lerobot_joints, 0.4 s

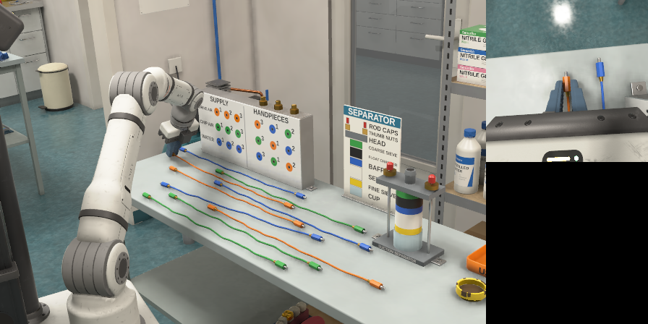R joints -49 40 74 31 53 -70, 452 591 25, -12 48 -87, 97 24 -1, 11. Torso joints 337. Base. Camera -160 -1192 722, 40 84 -37, 89 -45 -6
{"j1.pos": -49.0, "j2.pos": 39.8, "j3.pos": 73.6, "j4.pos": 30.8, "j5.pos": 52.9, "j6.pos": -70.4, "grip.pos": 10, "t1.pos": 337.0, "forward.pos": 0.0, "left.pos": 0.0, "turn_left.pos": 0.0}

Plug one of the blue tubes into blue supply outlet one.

{"j1.pos": -49.1, "j2.pos": 40.1, "j3.pos": 74.1, "j4.pos": 31.3, "j5.pos": 52.0, "j6.pos": -71.0, "grip.pos": 0, "t1.pos": 337.0, "forward.pos": -0.2, "left.pos": 0.0, "turn_left.pos": 0.0}
